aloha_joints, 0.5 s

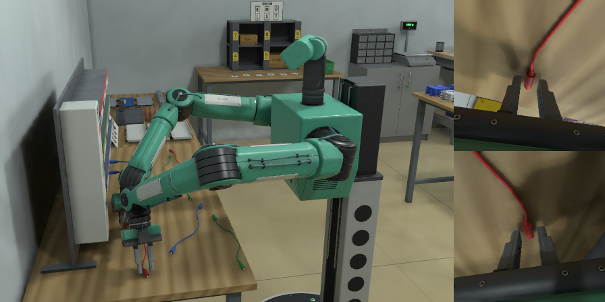R joints 99 7 -125 74 -91 77 -32, 690 -91 24, 17 -39 -90, 98 18 10, 24. L joints 100 23 -126 85 -87 82 -20, 632 223 22, -7 40 -92, -98 -19 -1, 24. Torso joints 562. Base. Camera 632 1466 822, -18 -92 -33, -98 19 0
[1.749, 0.409, -2.191, 1.487, -1.512, 1.426, -0.357, 0.21, 1.725, 0.114, -2.187, 1.288, -1.584, 1.343, -0.557, 0.21, 0.562, 0.000, 0.000, 0.000]

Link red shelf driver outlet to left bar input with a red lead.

[1.717, 0.410, -2.174, 1.469, -1.535, 1.429, -0.360, 0.21, 1.707, 0.108, -2.193, 1.273, -1.594, 1.331, -0.557, 0.21, 0.563, 0.000, 0.000, 0.000]
